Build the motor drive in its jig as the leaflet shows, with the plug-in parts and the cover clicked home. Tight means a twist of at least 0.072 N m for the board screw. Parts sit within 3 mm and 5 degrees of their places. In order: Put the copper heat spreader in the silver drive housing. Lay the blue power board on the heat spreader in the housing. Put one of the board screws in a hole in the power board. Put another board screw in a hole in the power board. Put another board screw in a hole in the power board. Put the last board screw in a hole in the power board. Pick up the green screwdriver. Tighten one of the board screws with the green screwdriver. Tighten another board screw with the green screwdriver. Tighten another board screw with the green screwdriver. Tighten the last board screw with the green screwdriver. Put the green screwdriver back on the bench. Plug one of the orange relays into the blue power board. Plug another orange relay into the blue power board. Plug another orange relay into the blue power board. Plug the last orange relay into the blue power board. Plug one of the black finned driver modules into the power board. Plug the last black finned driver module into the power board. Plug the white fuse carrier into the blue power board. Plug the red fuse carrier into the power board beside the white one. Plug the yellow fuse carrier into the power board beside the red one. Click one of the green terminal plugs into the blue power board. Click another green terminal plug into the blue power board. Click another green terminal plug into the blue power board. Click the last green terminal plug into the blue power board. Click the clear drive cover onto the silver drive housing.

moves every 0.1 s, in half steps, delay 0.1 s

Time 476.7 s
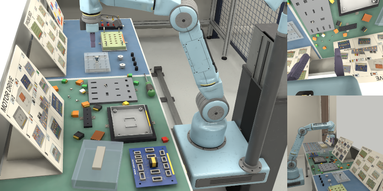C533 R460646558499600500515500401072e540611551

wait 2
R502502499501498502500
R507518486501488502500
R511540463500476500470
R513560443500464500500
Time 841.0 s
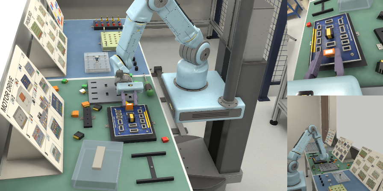C533 R490702543513547413401499485032e516604583

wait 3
R500494500
R500486500
R497474499503500501500
R497470499509500501500
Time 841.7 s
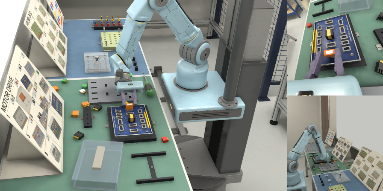C533 R490701543513547413401499485032e517603583

R502478499523498503500
R504490498539498505468
R506498500551500507500
R507502501558502509500
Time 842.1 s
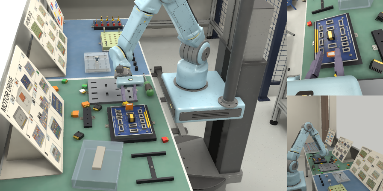C533 R490696542513561422401500484029e527596585

R507502501560500510500e578484479
R507500501558500510500
R507500501559500512500
R506500504561500512500
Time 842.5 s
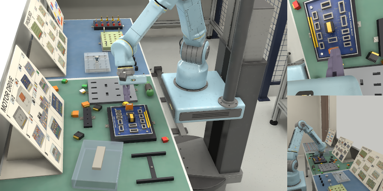C533 R492697543508589455401500484000e543593581

R505500502560500510500e567532427
R505502502546502507500
R505506502528502506500
R502514504514500503500
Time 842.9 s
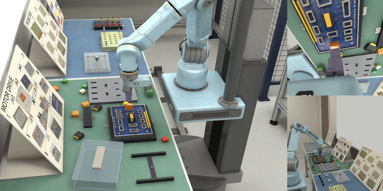C533 R493696543501600493401500485000e556598568

R501518502
R500512500
R500508500
R502510499
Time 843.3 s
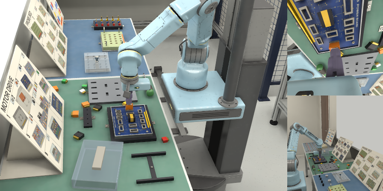C533 R493699543500600500401499485000e557600564

R500514500
R500514500
R500516500
R500518500
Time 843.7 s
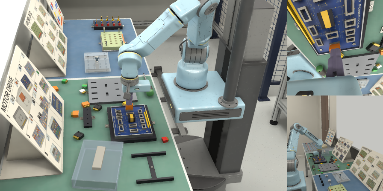C533 R493700543499600499401499485000e556601564

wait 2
R500512500
R498502501
R493486505502496499500
R483472511503488501500
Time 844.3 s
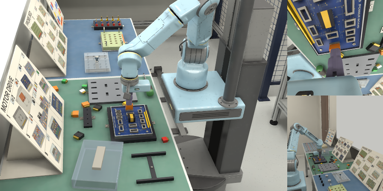C533 R493700543500600500401500485000e556601564

R456478525508470503500
R429494538512450504533
R407506552516434507500
R393510560517424510500
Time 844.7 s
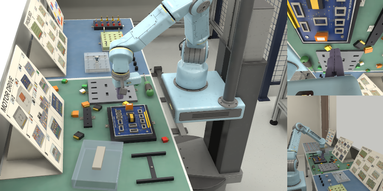C533 R482697550496600506410500457003e551600566

R388510559516422513500
R386510560513420516500
R386510560510420520500
R389510557508422520500
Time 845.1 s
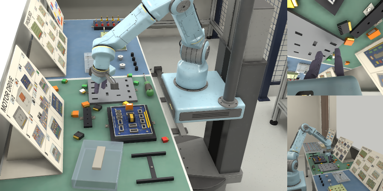C533 R457699564480597511450500413033e534602570

R399508548506430519500
R410506544501438519500e434500564
R418506538499442518500e438502565
R422506537498444516500e438506569
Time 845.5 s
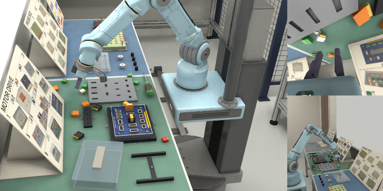C533 R436701574464593500500500400033e519602582

R428506534497450514500e438508575
R435506531496454512500e440510581
R445506525496462510500
R463508515497474508500
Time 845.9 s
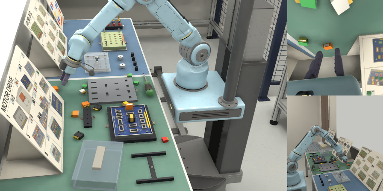C533 R422702581458590486533501405033e505604598

R483512507497488503500
R497512499498496501500
R502508499
hold
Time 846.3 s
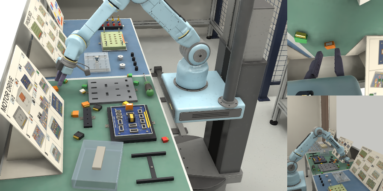C533 R417705584458588480544501410033e499606607

hold
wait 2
R497504499
R495508498
R491520495498500501500
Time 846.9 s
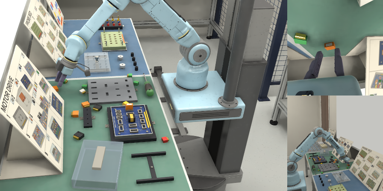C533 R417705584458588480544501410033e499607607

R489528494
R490526496500498500500
R494518496
R496510500
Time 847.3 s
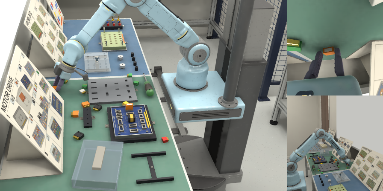C533 R415711582458588479545500411033e495610607

hold
R499500503
R501500502500500500467
hold
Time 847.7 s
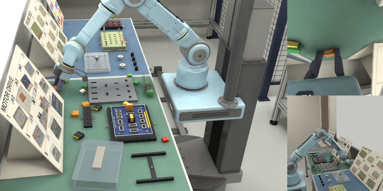C533 R415711583457588479545500411033e494611607

hold
hold
hold
hold
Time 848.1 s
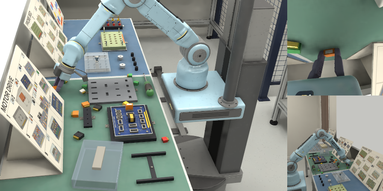C533 R415712583457588479545500411027e494611607

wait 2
R500492500
R500482500
R500458500
R502436499502500499500
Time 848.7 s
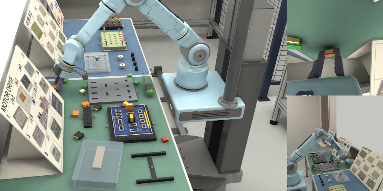C533 R415710583457588479545500411027e495610607

R518422491504494494500
R537424478508484484500
R566444462518472471500
R595468448529462460500
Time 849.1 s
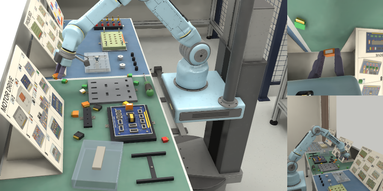C533 R420692580466592480552500415027e504603605

R614486440538454456500
R618498440543452456500
R618502440548452459500
R616502439552452463500
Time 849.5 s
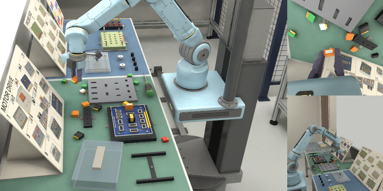C533 R442690568497600498575501433027e511601594

R614500440554452469500e536524414
R616498439558450472500
R614496440560450477500
R610496442562450483500
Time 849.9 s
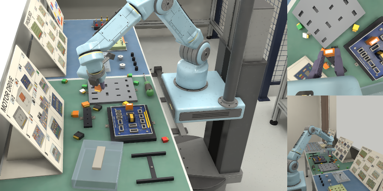C533 R466689555514591539593501464027e519606577

R606496441561452490500
R599498442559454495500
R582510451549462499500
R560526462538470502500
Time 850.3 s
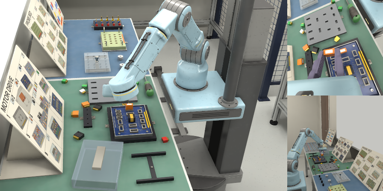C533 R489688542499563578600501500027e533614558

R535544479522482502500
R516552491509494501500
R504540498
R502524499
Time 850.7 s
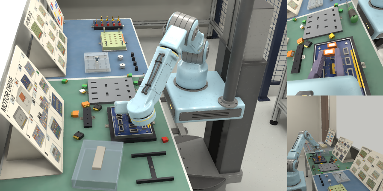C533 R498697537487547587599501515027e539623547

hold
hold
hold
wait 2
R500504500
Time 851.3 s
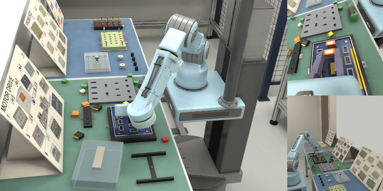C533 R498699537487548587599501515027e538624547

R500508500502498499500
R502510499
R502508499500500500500
R500510500
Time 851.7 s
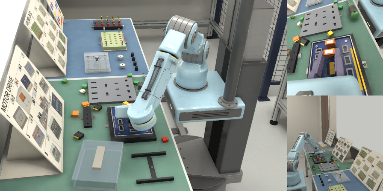C533 R498700536486547587599501515027e538625546

R500512500
R500514500
R500518500
R500518500
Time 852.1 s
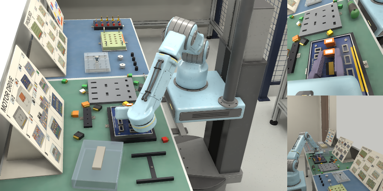C533 R498702536486547587599502515027e538626545

hold
R500512500
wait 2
R500508500
R500504500
R500502500
R500500500
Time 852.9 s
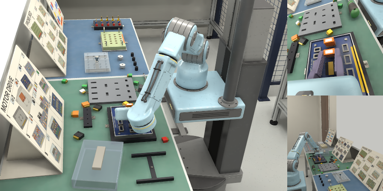C533 R498702536486547587599501515027e538627545

R500498500
hold
hold
R500498500500500500510
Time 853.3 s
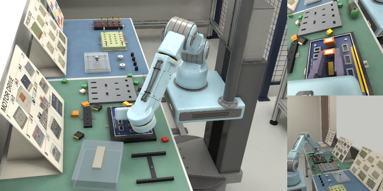C533 R498702537486547587599500515027e538626545

R500498500500500500505
hold
hold
hold
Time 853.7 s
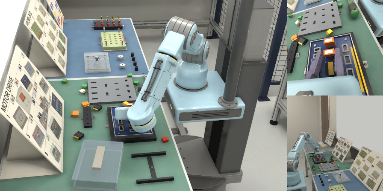C533 R498702537487548587599500515032e538626545

hold
R500494500
R500486500
R498474501500496500500
R490470502498488501500
R466482507496472500500
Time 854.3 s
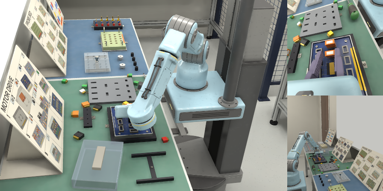C533 R498699537486548587599500516032e539624547

R440498512493454499504
R418508512491438495500
R406510513491426493500
R401512513489422494500
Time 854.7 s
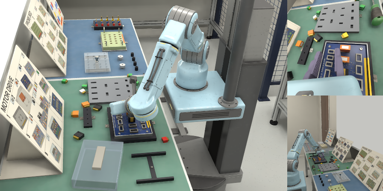C533 R486697539460552576588500547036e538617552

R403514512490422491500
R407514510492422490500
R409512510494422490500
R415512509495426487500
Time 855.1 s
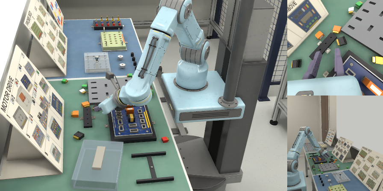C533 R464700542429559539548500588036e533608564

R424512510497432488497
R445512508499448492500
R464512506498464494500
R479512502498480496500
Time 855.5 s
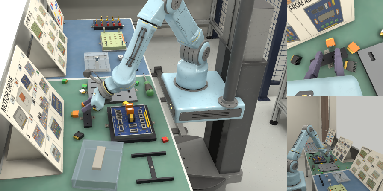C533 R450702544424564504505499600033e524604574

R492514501
R499512498
hold
R499500503
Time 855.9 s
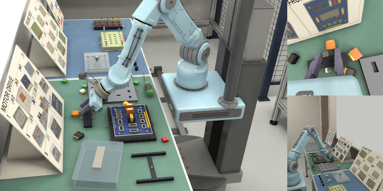C533 R446705544425566494492500600033e521605576

hold
hold
hold
R497504499
R494508500
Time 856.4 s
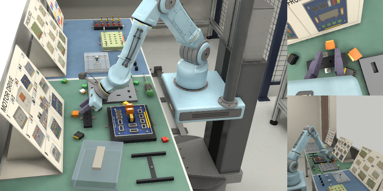C533 R446705544425566494492500600033e521605576

R486516502
R480522499
R482522499
R487516499
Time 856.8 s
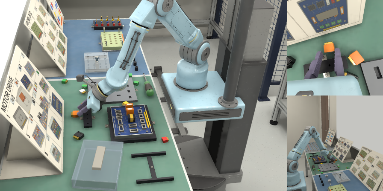C533 R444708544425566494492500600033e518608575

R493508499
R498502496
hold
hold
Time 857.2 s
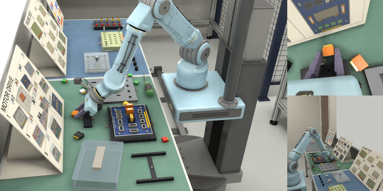C533 R441711544425566494492500600033e516609574

R500500500500500500467
hold
hold
hold
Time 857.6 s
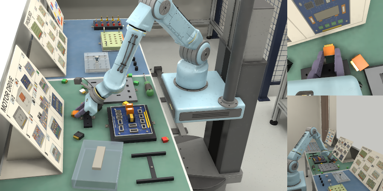C533 R441711544425566494492500600028e516609574

hold
hold
R500494500
R500486500
